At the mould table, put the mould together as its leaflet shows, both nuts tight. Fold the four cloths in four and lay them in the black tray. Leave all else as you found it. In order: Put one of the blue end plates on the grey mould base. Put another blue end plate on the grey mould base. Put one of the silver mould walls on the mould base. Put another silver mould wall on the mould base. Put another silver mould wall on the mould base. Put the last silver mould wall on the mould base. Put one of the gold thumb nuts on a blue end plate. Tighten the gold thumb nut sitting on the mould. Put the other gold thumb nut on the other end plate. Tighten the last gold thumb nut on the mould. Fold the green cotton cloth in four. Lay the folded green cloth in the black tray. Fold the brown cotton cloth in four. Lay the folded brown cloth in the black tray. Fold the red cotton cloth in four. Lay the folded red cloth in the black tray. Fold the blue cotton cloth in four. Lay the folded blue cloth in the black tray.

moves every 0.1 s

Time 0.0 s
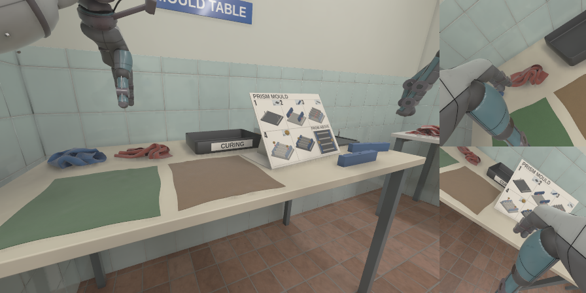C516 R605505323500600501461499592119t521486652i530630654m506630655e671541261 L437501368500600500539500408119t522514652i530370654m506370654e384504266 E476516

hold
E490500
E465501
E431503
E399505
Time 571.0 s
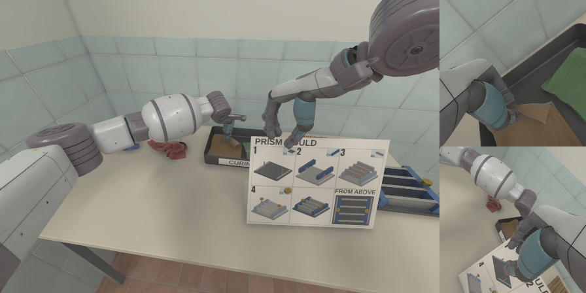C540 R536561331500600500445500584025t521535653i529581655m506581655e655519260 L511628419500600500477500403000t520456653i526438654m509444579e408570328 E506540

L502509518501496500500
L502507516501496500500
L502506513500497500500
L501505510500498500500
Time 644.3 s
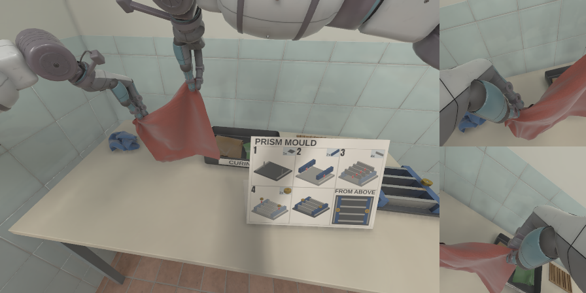C540 R479545375500600500512500599000t521552653i530567656m506562654e587503314 L433573379535594500499500400000t522449654i537439655m506438655e336538268 E506540

R508480491 L526507489500495488500
R509483492 L525509489500496489500
R508485493 L523508490501496489500
R506486494 L519507492501496491500
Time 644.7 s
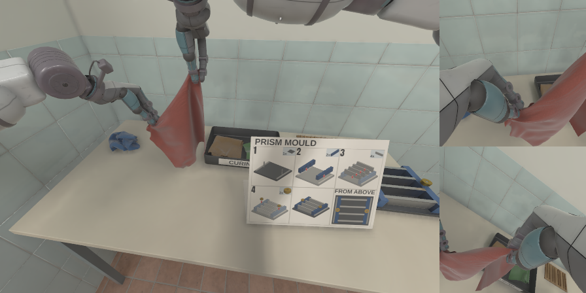C540 R483538372500600500512500599000t521553653i530567656m506562654e590500312 L444576375549587503505501400000t522449654i537439655m506438655e335540266 E506540

R504488495 L516506492500497492500
R504490496 L513504494500498494500
R503493497 L510504496500498495500
L506503498
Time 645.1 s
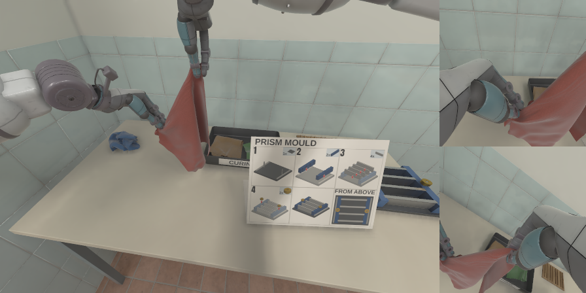C540 R484534370500600500512500599000t521553653i530567656m506562654e592499311 L450578373556583505509500400000t522449654i537439655m506438655e335541266 E506540

hold
hold
R500499500
hold
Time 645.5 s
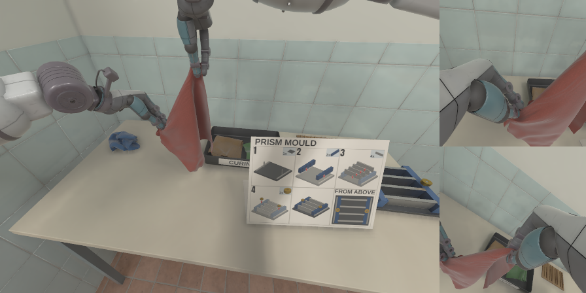C540 R484534370500600500512500599000t521553653i530567656m506562654e592498310 L450578373557582505509500400000t522449654i537439655m506438655e335541266 E506540

hold
hold
hold
L499500500t502475490i492512495m500507496
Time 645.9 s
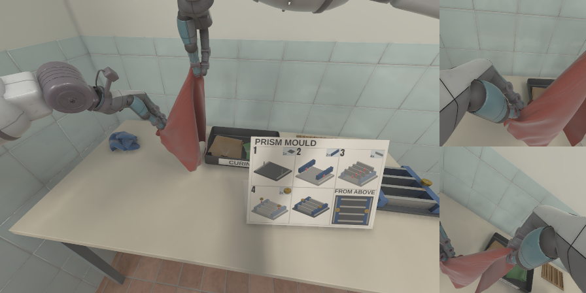C540 R484534370500600500512500599000t521553653i530567656m506562654e592498310 L450578373557582505509500400000t522449654i537439655m506438655e335541266 E506540

Lt501495496i492497499m500493499
R500500500 L499500500t500515499i495481501m500482500
L499500500t502521500i498479501m501475502
L498500500t503525500i498480500m500481500
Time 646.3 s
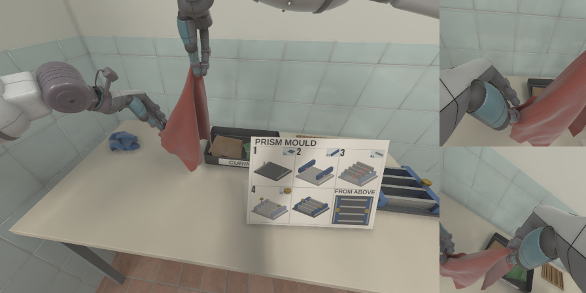C540 R484534370500600500512500599000t521553653i530567656m506562654e592498310 L450578373557582505509500400016t521459653i531424656m506422655e335541266 E506540

Lt501513500i499488499m500491499
Lt500504500i499495499
hold
hold
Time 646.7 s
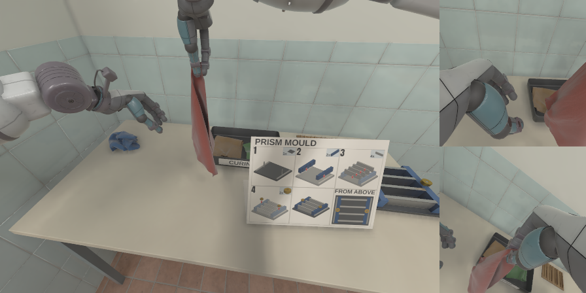C540 R484534370500600500512500599000t521553653i530567656m506562654e592498310 L449578373557582505509500400039t521472653i530413655m506413654e335541265 E506540

hold
hold
L496502499500499498500
L493504497501497495500
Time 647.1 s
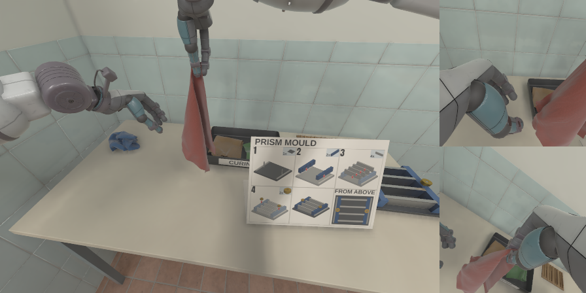C540 R484534370500600500512500599000t521553653i530567656m506562654e592498310 L449578373558582505510500400039t521472653i530413655m506413654e335541265 E506540

L488506495501496493500
L487507493502495492500
L484508493502494491500
L484510492502494490500
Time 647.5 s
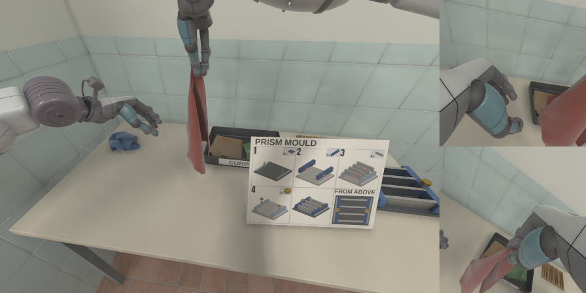C540 R484534370500600500512500599000t521553653i530567656m506562654e592498310 L444580371565575511516501401039t521472653i530413655m506413654e331543256 E506540

L485511492502494489500
L488512492502494489500
L491512492502494489500
L494512492503495489500
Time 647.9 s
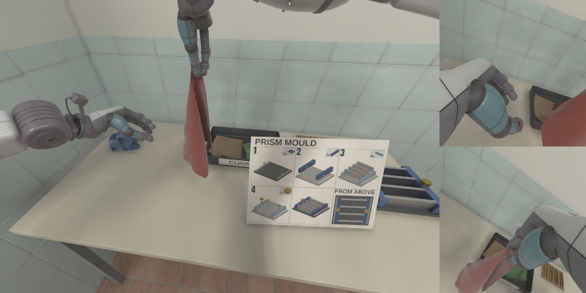C540 R484534370500600500512500599000t521553653i530567656m506562654e592498310 L440584368574564519525500403039t521472653i530413655m506413654e329544246 E506540

L495512492503496489500
L497511492503497490500
L498509493502497492500
L499508494502498493500
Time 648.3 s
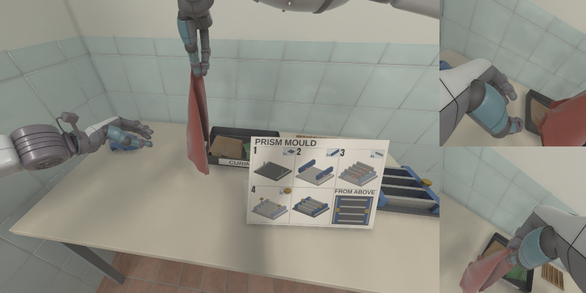C540 R484534370500600500512500599000t521553653i530567656m506562654e592498310 L439588365581553525529500404039t521472653i530413655m506413654e327544241 E506540

L499506496502498495500
L499506496501498496500
hold
hold
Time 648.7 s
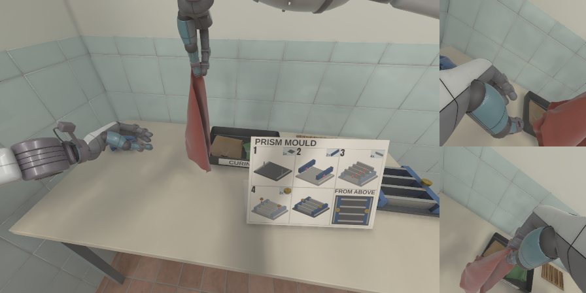C540 R484534370500600500512500599000t521553653i530567656m506562654e592498310 L438590364584547528532500405039t521472653i530413655m506413654e327544239 E506540

hold
hold
hold
hold
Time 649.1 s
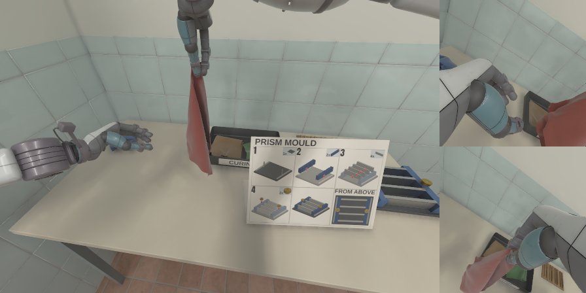C540 R484534370500600500512500599000t521553653i530567656m506562654e592498310 L438590364584547528532500405039t521472653i530413655m506413654e327544239 E506540

hold
hold
hold
hold
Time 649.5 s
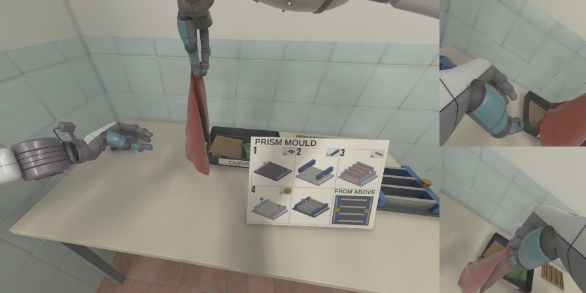C540 R484534370500600500512500599000t521553653i530567656m506562654e592498310 L438590364584547528532500405039t521472653i530413655m506413654e327544239 E506540

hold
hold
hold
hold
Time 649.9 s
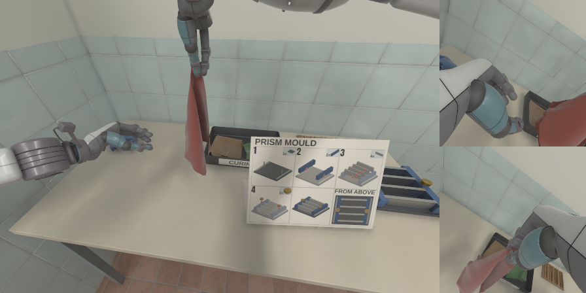C540 R484534370500600500512500599000t521553653i530567656m506562654e592498310 L438590364584547528532500405039t521472653i530413655m506413654e327544239 E506540

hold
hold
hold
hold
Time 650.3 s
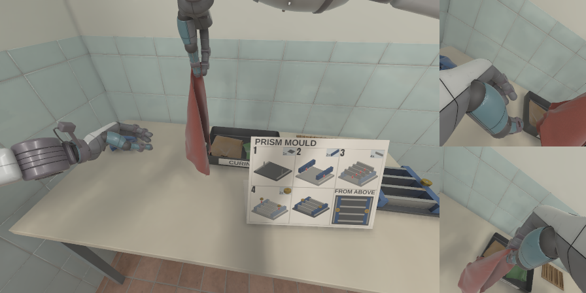C540 R484534370500600500512500599000t521553653i530567656m506562654e592498310 L438590364584547528532500405039t521472653i530413655m506413654e327544239 E506540

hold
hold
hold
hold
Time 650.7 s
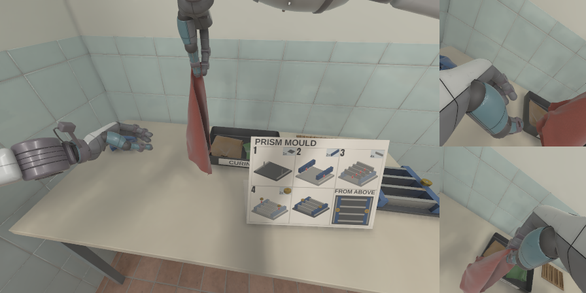C540 R484534370500600500512500599000t521553653i530567656m506562654e592498310 L438590364584547528532500405039t521472653i530413655m506413654e327544239 E506540

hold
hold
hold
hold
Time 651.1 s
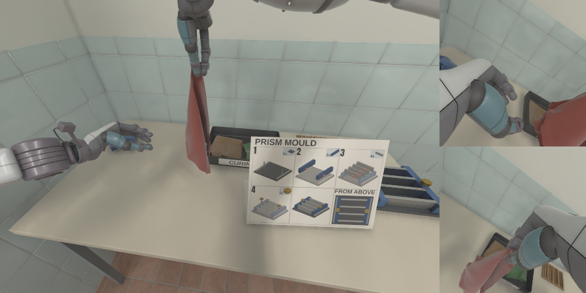C540 R484534370500600500512500599000t521553653i530567656m506562654e592498310 L438590364584547528532500405039t521472653i530413655m506413654e327544239 E506540

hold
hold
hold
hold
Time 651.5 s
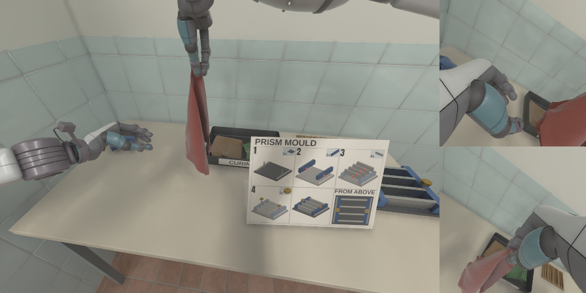C540 R484534370500600500512500599000t521553653i530567656m506562654e592498310 L438590364584547528532500405039t521472653i530413655m506413654e327544239 E506540

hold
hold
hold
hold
R500500500500497500500
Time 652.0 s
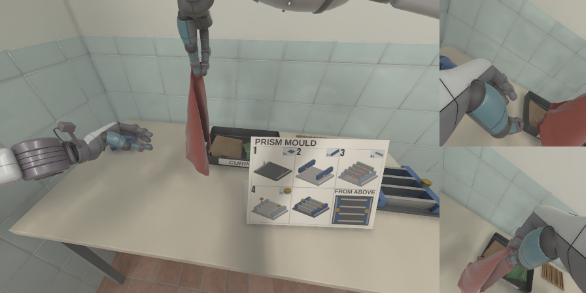C540 R484534370500600500511500599000t521553653i530567656m506562654e592498310 L438590364584547528532500405039t521472653i530413655m506413654e327544239 E506540

R500500501500492500500
R501500501500488500500
R501500502500486500500e512505497
R501500502500484500500
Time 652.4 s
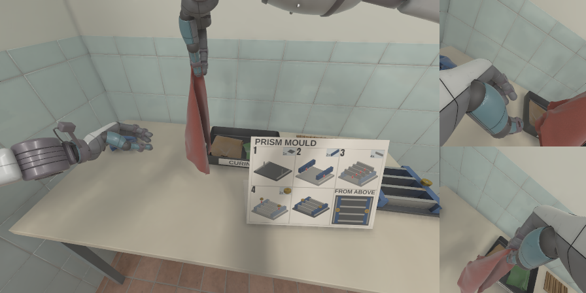C540 R484534371500600500495500600000t521553653i530566656m506562654e595500310 L438590364584547528532500405039t521472653i530413655m506413654e327544239 E506540

R500500502500482501500
R500501502500481501500
R500501502500481501500
R501500502500482500500
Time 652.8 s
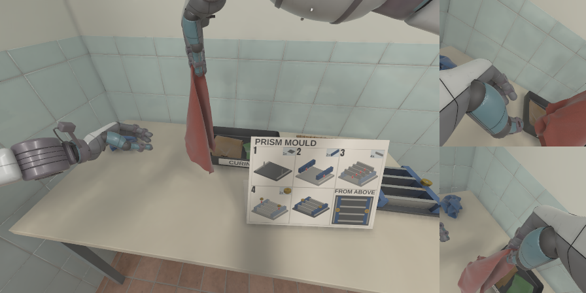C540 R484534371500600500469500595000t521553653i530566656m506562654e600505310 L438590364584547528532500405039t521472653i530413655m506413654e327544239 E506540

R501500502500482500500
R500499502500481501500e507511500
R500500502499481501500
R501500502499482501500
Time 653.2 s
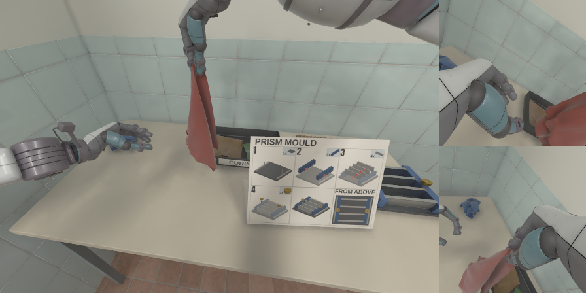C540 R485534372500600500445500584000t520553653i530566656m505562654e603510310 L438590364584547528532500405039t521472653i530413655m506413654e327544239 E506540

R501500502500482500500
R500501503500481500500
R500500503500481500500
R500500502499481501500e500512503
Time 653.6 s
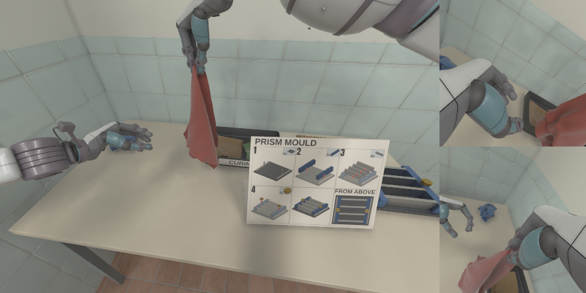C540 R485534373500600501426500567000t520553653i530566656m505562654e604516311 L438590364583547528532500405039t521472653i530413655m506413654e327544239 E506540

R500500502499482501500
R500500502500482500500
R500500502500481500500
R500500502500481500500
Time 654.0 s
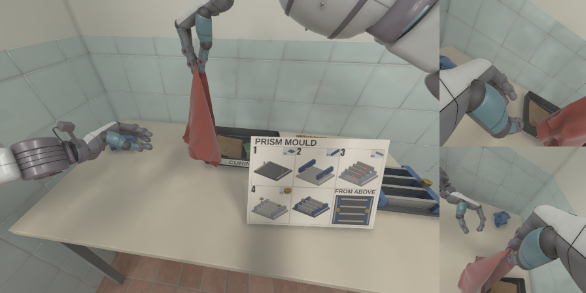C540 R485533374500600501411499545000t520553653i530565656m505563654e602520312 L438589364584547528532500405039t521472653i530413655m506413654e327544239 E506540

R500500502499482500500
R500501502499483500500
R500500502500485500500e491506505
R500500502500487500500
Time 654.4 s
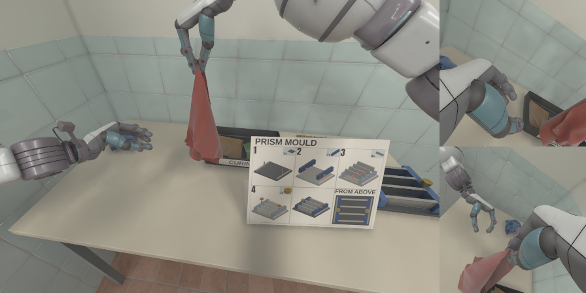C540 R485534374500600501403500524000t519553653i530565656m505563654e599524315 L438590364584547528532500405039t521472653i530413655m506413654e327544239 E506540

R500499501500489500500
R500500501499491500500
R500500501500493499500
R500500501500496499500
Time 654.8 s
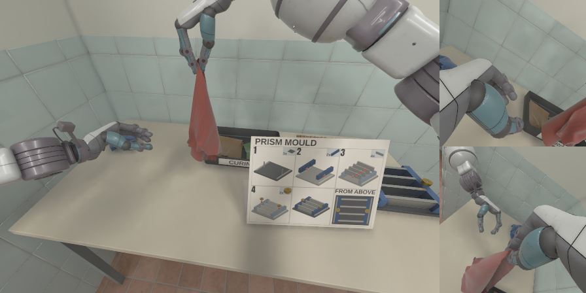C540 R485534375500600500401500512000t519553653i530565656m505563654e596526316 L438590364584547528532500405039t521472653i530413655m506413654e327544239 E506540

hold
hold
hold
hold
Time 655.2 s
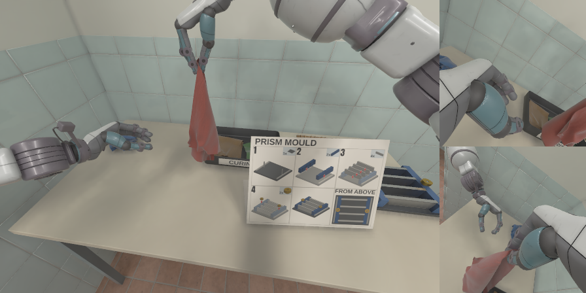C540 R485534375500600500401500512000t519553653i530565656m505563654e595526317 L438590364584547528532500405039t521472653i530413655m506413654e327544239 E506540

hold
hold
hold
hold
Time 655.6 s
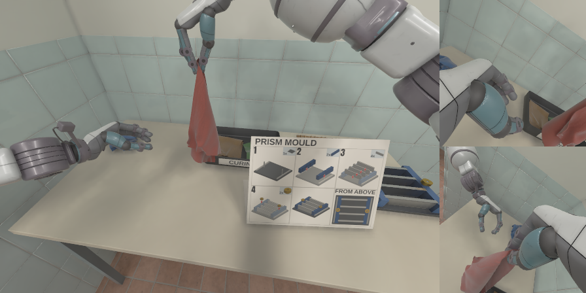C540 R485534375500600500401500512000t519553653i530565656m505563654e595526317 L438590364584547528532500405039t521472653i530413655m506413654e327544239 E506540

hold
hold
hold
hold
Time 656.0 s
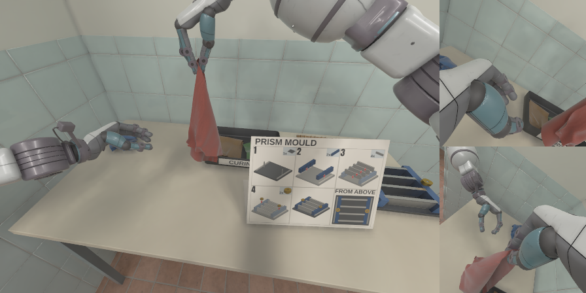C540 R485534375500600500401500512000t519553653i530565656m505563654e595526317 L438590364584547528532500405039t521472653i530413655m506413654e327544239 E506540

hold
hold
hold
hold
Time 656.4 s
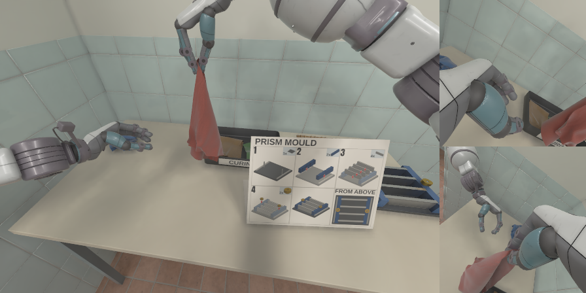C540 R485534375500600500401500512000t519553653i530565656m505563654e595526317 L438590364584547528532500405039t521472653i530413655m506413654e327544239 E506540

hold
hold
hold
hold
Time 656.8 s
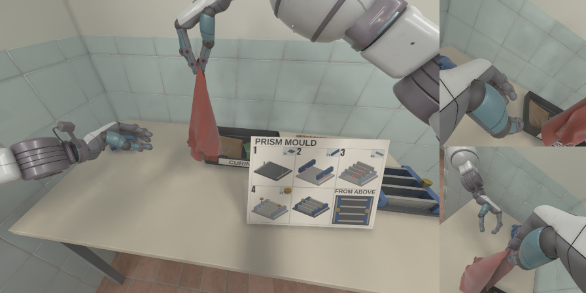C540 R485534375500600500401500512000t519553653i530565656m505563654e595526317 L438590364584547528532500405039t521472653i530413655m506413654e327544239 E506540

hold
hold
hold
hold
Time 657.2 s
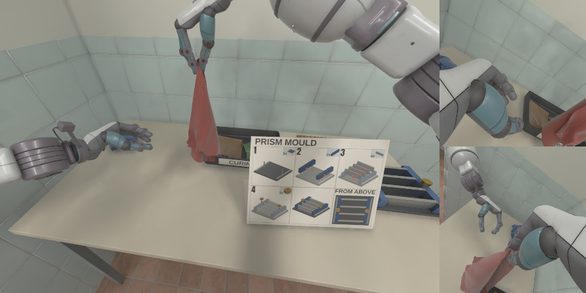C540 R485534375500600500401500512000t519553653i530565656m505563654e595526317 L438590364584547528532500405039t521472653i530413655m506413654e327544239 E506540

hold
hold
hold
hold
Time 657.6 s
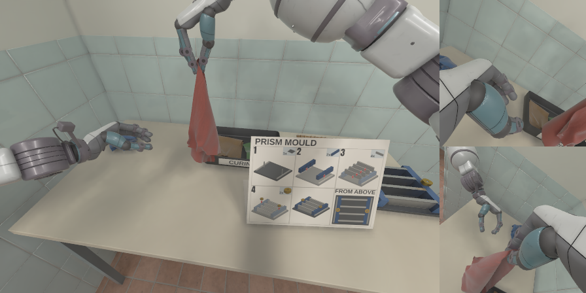C540 R485534375500600500401500512000t519553653i530565656m505563654e595526317 L438590364584547528532500405039t521472653i530413655m506413654e327544239 E506540

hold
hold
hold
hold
